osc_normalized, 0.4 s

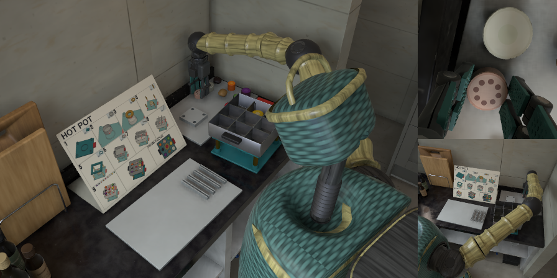R 971 -411 40, 0 1 -100, -98 -21 0, 43. Base. Camera -230 523 1121, 58 -47 -67, -64 -77 -1

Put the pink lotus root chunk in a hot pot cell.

[-0.029, 0.009, 0.342, 0.000, 0.000, 0.000, 0.39, 0.000, 0.000, 0.000]
